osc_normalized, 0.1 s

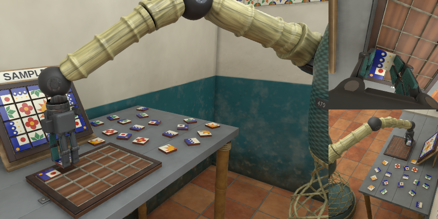R 967 -60 57, 0 -1 -100, -72 70 -1, 49. Base. Camera 722 671 410, -8 -96 -28, -100 9 -1

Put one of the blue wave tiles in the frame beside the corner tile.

[0.008, -0.004, -0.022, 0.000, 0.000, 0.000, 0.26, 0.000, 0.000, 0.000]
